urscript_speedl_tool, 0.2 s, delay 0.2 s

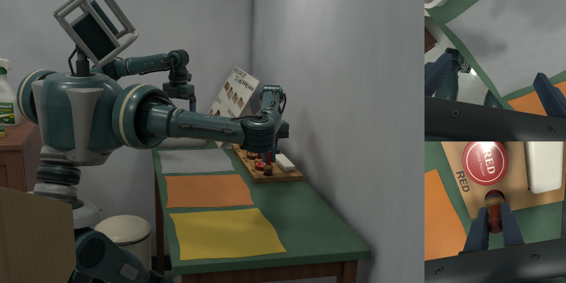R 188 509 1495, 0 100 1, 98 0 17, 17. L -116 429 1710, 0 100 0, 82 0 -57, 110. Base. Camera 584, 0 29 96, 100 -1 0

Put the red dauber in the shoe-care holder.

speedl(in_tool([0.000, 0.000, 0.022, 0.00, 0.00, 0.00]), a=5) # right
rq_move(225) # right
speedl(in_tool([0.000, 0.000, 0.000, 0.00, 0.00, 0.00]), a=5) # left
rq_move(0) # left
set_base([0.000, 0.000, 0.00])
